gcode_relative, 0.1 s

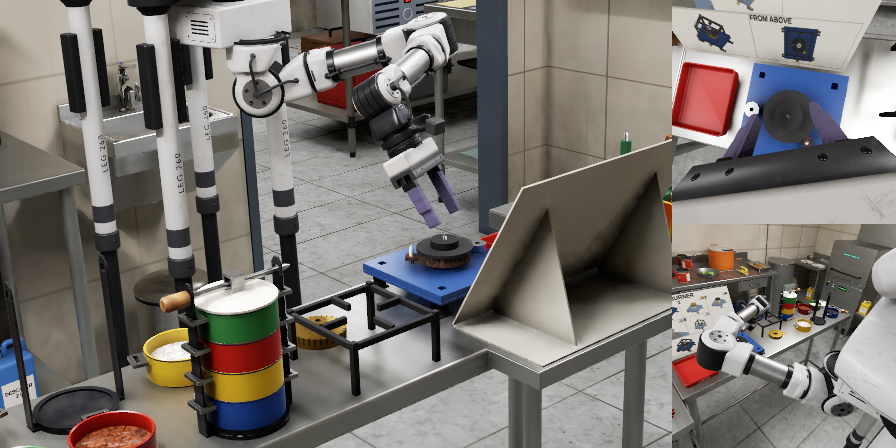R 796 -128 134, 51 11 -85, 21 -98 0, 69. Camera 1888 -1534 760, -65 68 -34, 74 67 -5

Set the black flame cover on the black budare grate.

G91 G1 X0.7 Y-0.4 Z-4.0
